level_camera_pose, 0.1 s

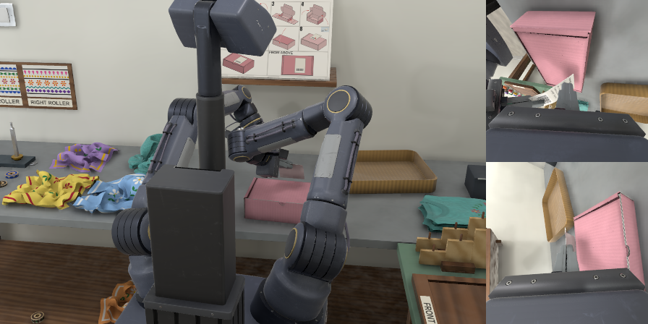R 128 635 1474, 62 50 60, -12 82 -56, 0. L 90 656 1557, 49 77 -40, 38 22 90, 0. Base. Camera 801, 0 39 92, 100 1 0
R532659619562550560488582444000 L522664639549577460538522590000 B500500500

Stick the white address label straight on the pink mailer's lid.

L523664639549577460538522590000
